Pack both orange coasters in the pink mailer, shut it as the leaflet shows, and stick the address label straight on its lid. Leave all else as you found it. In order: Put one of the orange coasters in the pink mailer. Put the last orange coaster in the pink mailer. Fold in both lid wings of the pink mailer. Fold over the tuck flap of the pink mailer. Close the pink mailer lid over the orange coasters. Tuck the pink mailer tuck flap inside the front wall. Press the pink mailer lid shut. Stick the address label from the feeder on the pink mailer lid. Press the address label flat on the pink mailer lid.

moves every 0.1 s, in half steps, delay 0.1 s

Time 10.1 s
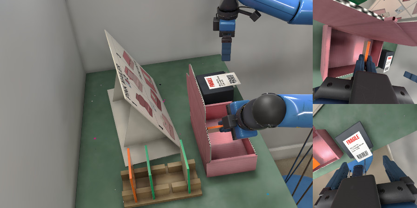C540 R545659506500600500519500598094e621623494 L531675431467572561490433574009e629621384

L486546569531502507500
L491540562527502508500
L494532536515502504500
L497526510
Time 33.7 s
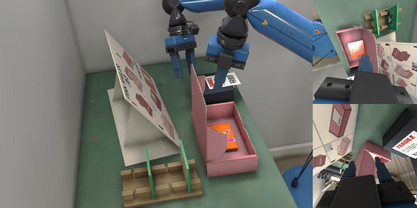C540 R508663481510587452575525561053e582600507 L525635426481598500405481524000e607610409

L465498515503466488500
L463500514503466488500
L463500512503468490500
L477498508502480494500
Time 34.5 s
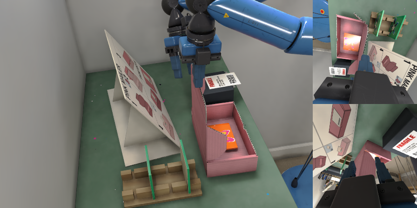C540 R508663481510588453575525561053e582600507 L514635431494600499401493489000e592599413

L504510501499502502500
L508522500499504502500
L514518502500504500500
L518510501
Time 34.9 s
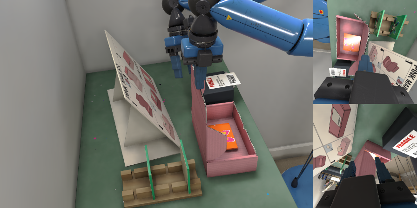C540 R509663481510588453575525561053e582600507 L515637431493600499401492490000e594600413

L522504502
L527508501
L527512501
L527520501
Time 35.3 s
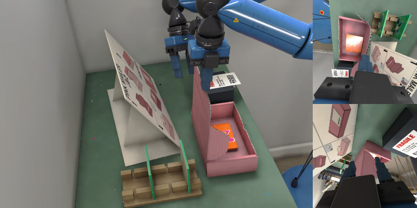C540 R509663481510588453575525561053e582600507 L520638431492600499401492491000e599604413

L527530501501500498500
L527544501
L520560502
L510574501
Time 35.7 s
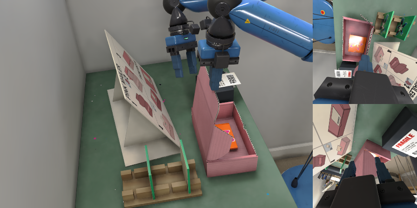C540 R510662481509588453575525561053e582600507 L526640432491600499401491491000e604608412

L500570500
L494556498
L494548498
L492542498
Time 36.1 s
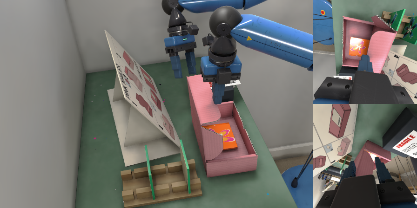C540 R508663481510588453575525561053e582600507 L526653432493600499401493491000e606610411

L488536499
L482528497
L486518498
L496508499
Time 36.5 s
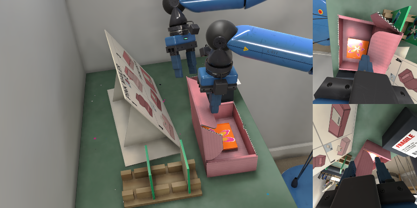C540 R509662481510588453575525561053e582600507 L524660432493600499401493491000e605608411

L510488501
L523470500
L524456496
L519448493
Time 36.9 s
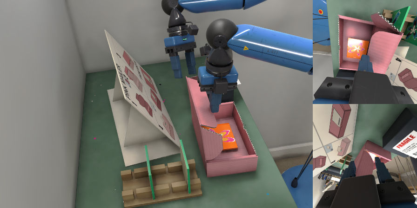C540 R508663481510587453575525561053e582600507 L526656432493600499401493491000e607610411

L513446489
L511448482500502500500
L505466462506514502500
L503488440514526502500
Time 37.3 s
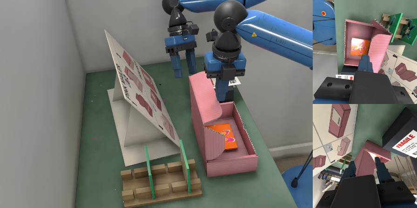C540 R509663481510588453575525561053e582600507 L529646429492600500401492492000e608610410

L501500430516530502500
L502500428518530503540
L501500430517530505540
L499502431515530504540
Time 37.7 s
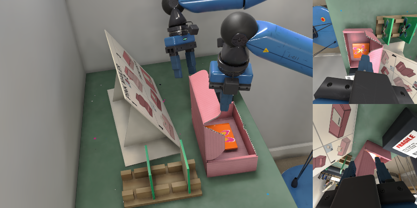C540 R509663481510588453575525561053e582600507 L529645415491599513401490512000e610612402

L495510436518530503540
L487520444520530504540
L476538454522528504528
L466552465522524502500
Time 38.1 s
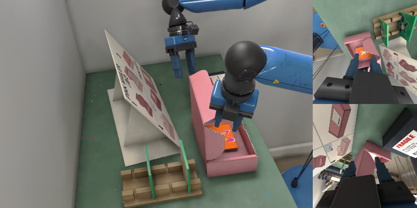C540 R509663481510587453575525561053e582600507 L528647401493595529407483533039e608612393

L460556478521520500500
L460558488521516500500
L466548494516512501500
L484524498
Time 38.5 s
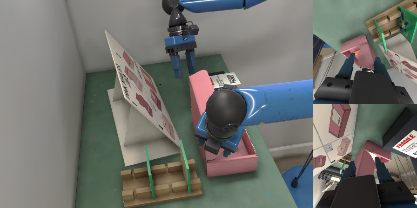C540 R509663481510588453575525561053e582600507 L520660396499589546413476544053e598604386

hold
hold
L502498501
R502498494 L500500506500500500500
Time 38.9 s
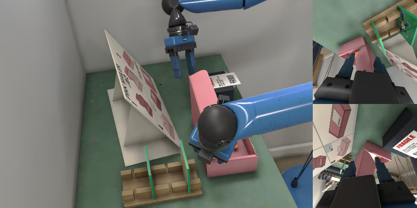C540 R509663481510588453575525561053e582600507 L517663395500587549414475545053e595601385

R504500478499502498500 L498500522501500498500
R508500465499502496500 L496498534501498496500
R510500459500502494500 L495498538500498494500
R513498462499504496500 L500498537499498496500
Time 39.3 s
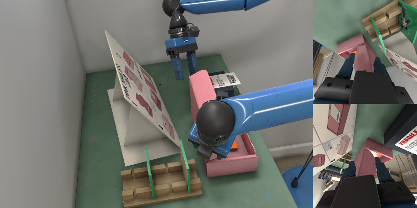C540 R510663476511587452576523561053e582601504 L517663401502587549414477545053e594601387

R517498471501504498500 L510498532501496498500
R521498477500506500500 L518500526501494498500
R523500479500512500500 L518500524500488500500
R523502479500514500500 L518502526499486502500
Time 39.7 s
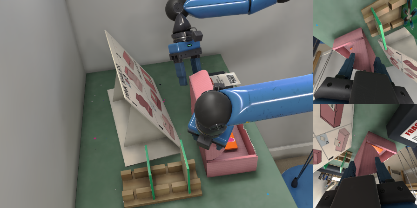C540 R513663470511587452578522558053e586604503 L519663407502587549412478542053e596603390

R521504479500510508500 L518504524500490508500
R521504485498506516500 L517506520499494516500
R524506495497502524500 L521508512497498524500
R527508499496500530500 L526508505498500529500
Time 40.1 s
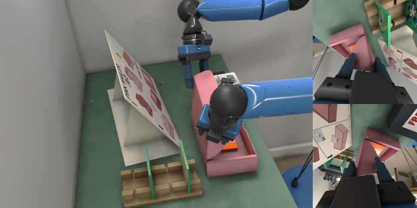C540 R517663466502587451581527551053e596610502 L522663411492587548411473535053e606610393

R531512501496500530500 L529510502497500530500
R531516501497500526500 L530514503499500527500
R530524503499500516500 L530522504499500516500
R529532502500500506500 L526532503
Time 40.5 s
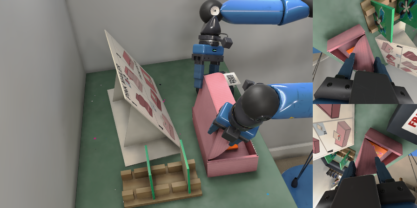C540 R523666466483584449574545550053e613618503 L528666412474585546418455536053e623618395

R524538503 L524538503499500502500
R520542502500500500500 L520540502
R518542503 L517540499
R515540506 L516540496
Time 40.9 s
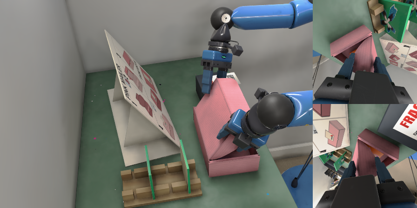C540 R529673467480584449572548550053e620620504 L534673413471584546420452536053e630620396

R509536511 L513534491
R507530512 L509522484
L505498476497498495500
L505478474496494491535
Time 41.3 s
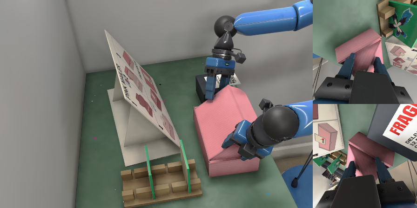C540 R531680468480583449572548550053e622621504 L537680411471584546420452536053e632621395

R499504502 L507474481493490481500
L511478491491486474500
L511482497489486474500
L513484498489486474500
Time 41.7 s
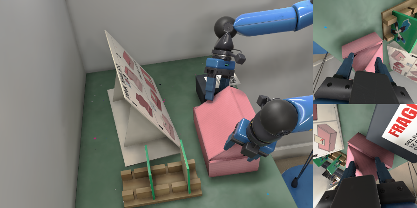C540 R531681469480583449572548550053e622621504 L538675407479589540412465532065e630620395

L513484498489486472500
L513484498489484472500
L513486499489484472500
L513484499491486474500
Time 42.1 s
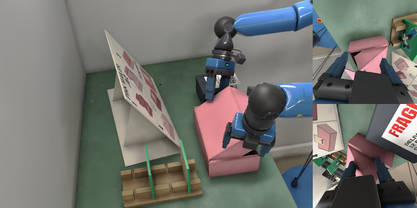C540 R531681469480583449572548550053e622621504 L542672406494595530404486523088e625619396

L515482498491486474500
L513486499490488476500
L506492500
hold
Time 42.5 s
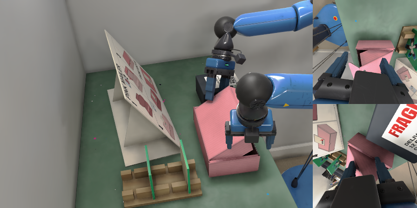C540 R531681469480583449572548550053e622621504 L545668406510597523401507513088e618616397

hold
L503500520490494497496
L505500541481486494500
L503502555479484494500
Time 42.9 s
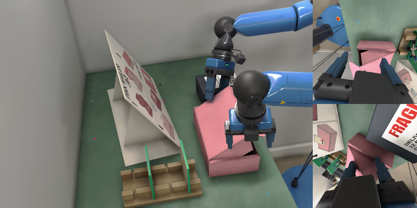C540 R531681469480583449572548550053e622621504 L545668408511598518401510509088e618616399

L500504558479486494500
L497506560483490495500
L495510555488492499500
L496518536494494500500
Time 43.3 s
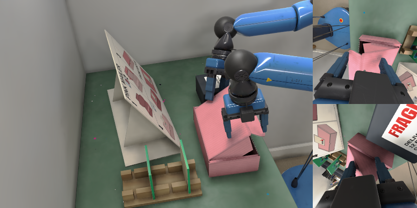C540 R531681469480583449572548550053e622621504 L545670421514599505401514498084e615615405

L498522520498496499500
L500520508498498499503
L498514501499500502500
L494512498500500508500
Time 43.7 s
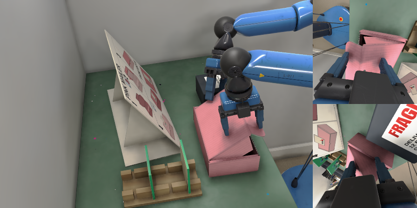C540 R531681469480583449572548550053e622621504 L545674425514599503401514494084e614614407

L492514498499500516489
L492512500498500522500
L492510500498500522479
L490508499498500520500
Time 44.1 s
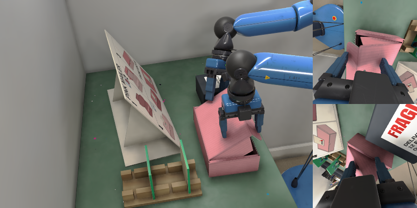C540 R531681469480584449572548550053e622621504 L543677425501600502400501494084e621617406

L492506498499500516482
L494506498499500512500
L494504498499500510500
hold
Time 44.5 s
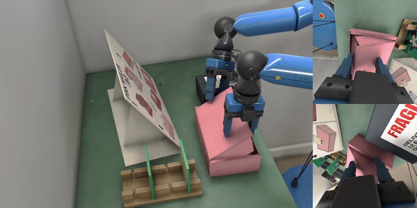C540 R531681469480584449572548550053e622621504 L541677425490600501401490494060e624618405

hold
hold
R500484515 L501510498498500508500
R499468533 L504516499498500516500
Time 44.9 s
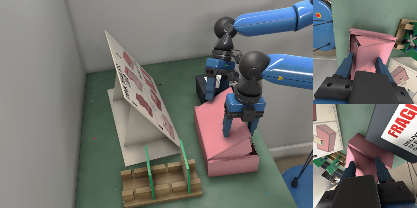C540 R531681469480584449572548550053e622621505 L541677425487599501401487494060e627619405

R503456553 L508520500498500520500
R508454567499500502480 L506520500498500520500
R515478550500510508500 L506518502499500516500
R522506525499520516500 L506516502499500510509
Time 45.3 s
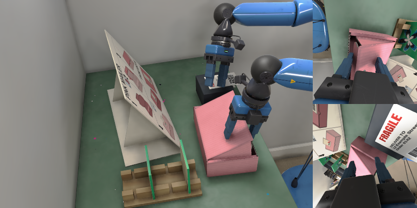C540 R532672480479583449572548550053e624621507 L542681425474596499404474494060e634621404

R527514514500526523500 L511512499500502492500
R527508514499526525500 L515510498503504474515
R527502516498526522500 L517508499504504466500
R524498517498526522500 L515510500502502463500
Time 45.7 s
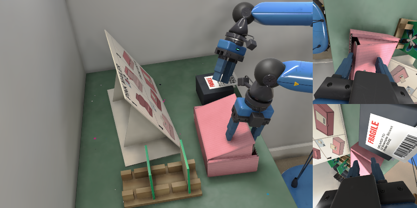C540 R539674485456577455571561535033e646623505 L544683425480598501402480496069e631621404

R524496517498526522500 L508508500502500463500
R524494517497526524500 L506510500502500465500
R526490520499524525500 L504510499503500476500
R525488522499524525500 L502510499502500486500
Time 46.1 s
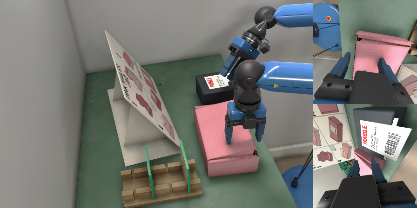C540 R543673488437569463566572522033e659622505 L546684425502600502400502496076e622617406

R525488522497526524500 L502508499
R524492524497524524500 L502508501
R524494526499524525500 L502508501
R524498524499524525500 L502502501
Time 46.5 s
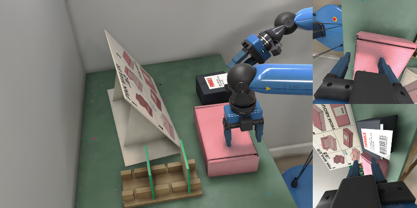C540 R549670493420555476554583510033e673618505 L546686425508600502400508496076e618616406

R524506524499522527500 L499478502
R524512526501522525500 L494454507501500498460
R521516523503518520500 L484456512499502502460
R516514511502510515500 L479474517499502502460
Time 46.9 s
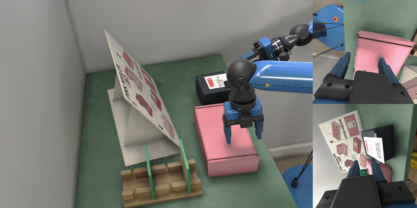C540 R555672499407537492537593501033e681615508 L545680426508600503400508496076e617616407

R513514506501506513500 L477484521499500502500
R510516507501506513500 L475484522499500502500
R512520508500506515500 L472482523499502504460
R521538506503506520500 L458476536498502506460
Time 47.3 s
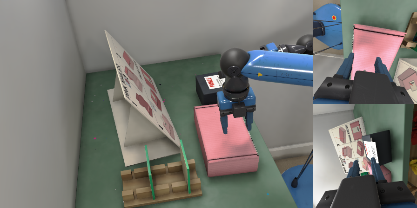C540 R558675501404527498527596500033e680615511 L540676430507600502400507497043e612613409

R528554504505508524500 L439468551498502506464
R518538501503506518500 L431462559498504508500
R505512504502502507500 L436464556498504508500
R499500502 L463478535
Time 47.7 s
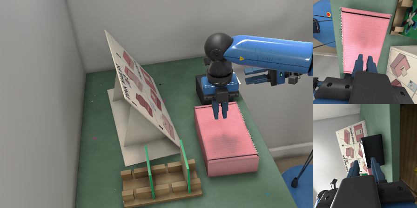C540 R562683501401514502514599502033e674617514 L528670440502600500400502499006e603607415

L488492511501500502500
hold
hold
L501500498
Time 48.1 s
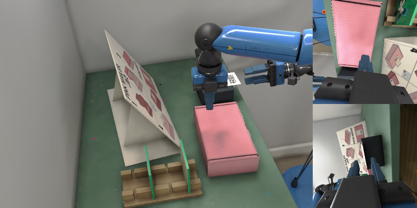C540 R562683501401514502514599503033e674617514 L524667444500600500400500500000e599603418

hold
hold
hold
L500500500
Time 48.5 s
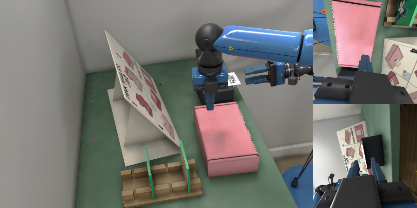C540 R562684502401514502514599502033e674617514 L523667444500600500400500500000e599603417

hold
hold
hold
R477502502
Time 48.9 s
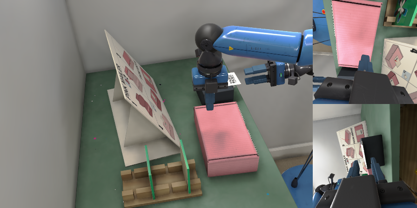C540 R562683501401514502514599503033e674617514 L523667444500600500400500500000e598603418

R456504502498502499500
R452504501
R463504500500500500467
R481500501
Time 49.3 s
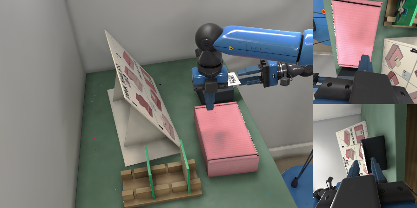C540 R554684502401514503514599502033e667620510 L523667444500600500400500500000e598603418

hold
R502496501
R502494501
hold
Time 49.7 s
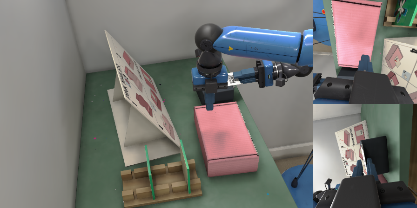C540 R552684502401514503514599502007e667620510 L523667444500600500400500500000e598603418

R500498500
R502484499
R506466500
R508460500
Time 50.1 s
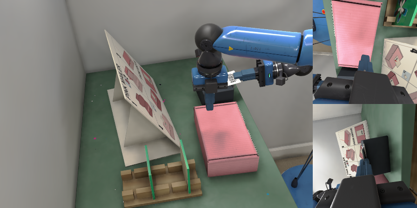C540 R552682502401514503514599502000e668620510 L523667444500600500400500500000e598603418

R508460500
R506460500
R504462501
R502476501
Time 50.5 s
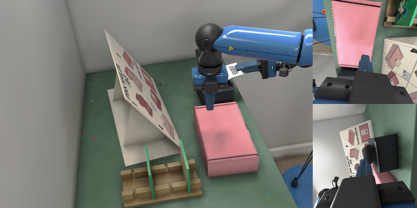C540 R554672502401514503514599502000e676617512 L524667444500600500400500500000e598603418

hold
hold
R494498484
R492496464500502500500
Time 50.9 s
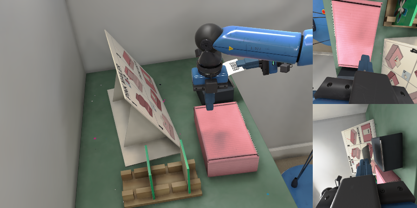C540 R554671502401514503514599502000e676617513 L523667444500600500400500500000e598603418

R487494451501502498500
R484494439501502496500
R481496422500504494500
R478500404500504494500
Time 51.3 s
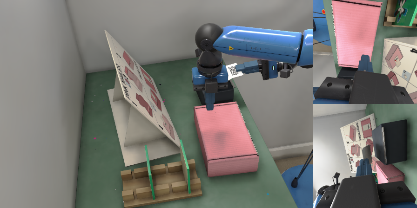C540 R551669490401515505515599502000e666619521 L523667444500600500400500500000e598603418

R476502395500504494500
R476502395502504492500
R478500396502504492500
R478498396500502494500
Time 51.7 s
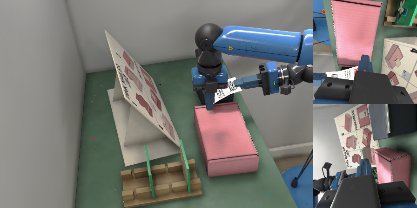C540 R546670467402520508520598502000e649623514 L523667444500600500400500500000e598603418

R477502398500504494500
R477510406500504492500
R486522442
R497532482
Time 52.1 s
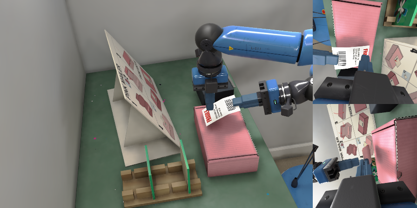C540 R541671447404524511525597502000e639623501 L523667444500600500400500500000e598603418

R504530501
R509526505
R510524503
R510524501
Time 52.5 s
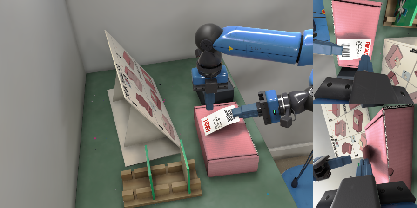C540 R541677445404525511525597502000e636623497 L523667444500600500400500500000e598603418

R508522500
R506520500
hold
R502502501
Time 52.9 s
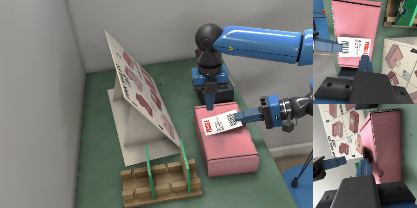C540 R543682445404525511525597502000e635622495 L523667444500600500400500500000e598603418

hold
R500500500
hold
L501504498
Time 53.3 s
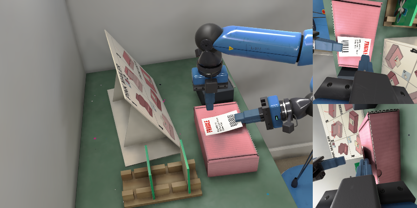C540 R543682446404525511525597502000e635622495 L523667444500600500400500500000e598603418

L501530498
L502558499
L502570501
L502568501
